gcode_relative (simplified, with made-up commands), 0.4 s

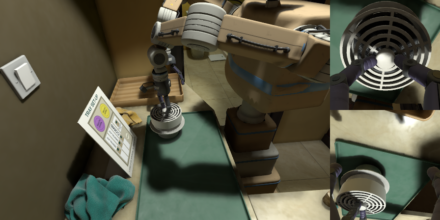R 388 -120 154, -4 26 -96, -99 -17 0, 124, tips 0 -71 146, 0 70 147. L 419 56 137, -2 0 -100, 34 -94 0, 23, tips 0 21 145, 0 -18 146. Base. Camera 408 677 597, 2 -80 -60, -99 5 -10

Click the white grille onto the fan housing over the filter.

T2 G91 G1 X-1.6 Y-0.5 Z-8.7 A0.3 B-0.8 C-0.1 S7.8
